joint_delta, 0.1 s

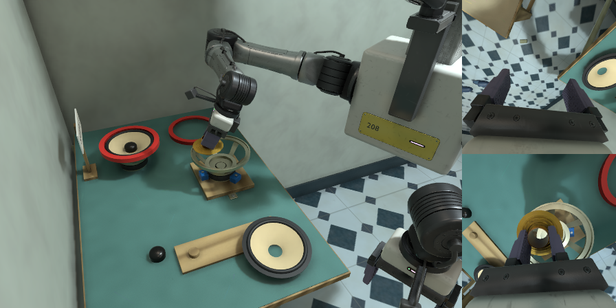R joints 109 69 -101 127 74 -98 107, 446 -371 161, 28 -34 -90, -78 -62 -1, 33. L joints 99 39 -87 94 97 -97 56, 554 197 182, 0 0 -100, 0 -100 0, 94. Torso joints 163. Camera 966 202 688, -58 -55 -60, -69 72 0

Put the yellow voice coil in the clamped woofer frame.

R472508473553485486627497 L498500499500498502500500 T503
